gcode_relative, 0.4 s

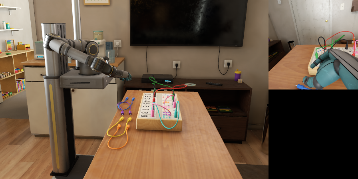R 323 -176 143, 12 77 -63, 99 -15 0, 15, tips 13 20 104, 13 60 105, 5 37 62. Base. Camera 517 -1564 465, -10 96 -26, 99 11 0

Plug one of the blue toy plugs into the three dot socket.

G91 G1 X-6.7 Y13.6 Z-69.5 A1.7 B0.1 C2.6 S15.3
